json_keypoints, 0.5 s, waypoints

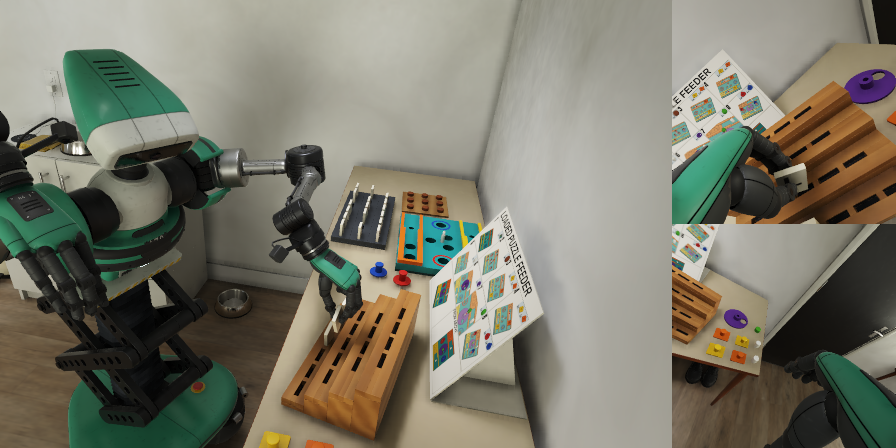R 437 -349 366, 0 0 -100, 100 0 0, 96, tips 15 -12 123, 21 106 124, 4 106 125, -13 107 122, -28 104 102. L 637 48 140, 7 -2 -100, -98 -17 -7, 3, tips 16 -39 124, 23 -57 125, 6 -57 126, -10 -43 56, -22 -42 50. Base. Camera 972 -601 755, -42 77 -48, 86 51 7
{"right": {"points": [437.8, -348.6, 486.3, 379.5, -348.6, 366.5, 495.5, -348.5, 366.2], "thumb": [14.9, -12.0, 123.1], "index": [21.1, 105.6, 124.2], "middle": [3.9, 106.3, 125.3], "ring": [-12.6, 106.7, 121.6], "little": [-28.2, 104.4, 102.2]}, "left": {"points": [628.7, 50.0, 259.9, 626.1, 46.1, 139.5, 648.8, 50.1, 141.1], "thumb": [15.8, -38.5, 124.0], "index": [23.0, -56.6, 125.2], "middle": [6.3, -56.7, 125.5], "ring": [-10.1, -43.4, 55.6], "little": [-21.8, -41.7, 50.5]}, "base": [0.0, 0.0, 0.000]}

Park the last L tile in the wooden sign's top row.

{"right": {"points": [438.0, -348.0, 486.1, 379.6, -348.1, 366.3, 495.6, -347.9, 366.0]}, "left": {"points": [693.5, 136.9, 298.8, 696.5, 91.6, 187.2, 716.2, 94.8, 188.3], "thumb": [13.2, -51.6, 119.1], "index": [21.7, -49.0, 122.4], "middle": [5.9, -50.1, 122.7], "ring": [-10.4, -42.8, 55.8], "little": [-21.4, -41.7, 50.5]}, "base": [0.0, 0.1, 0.000]}
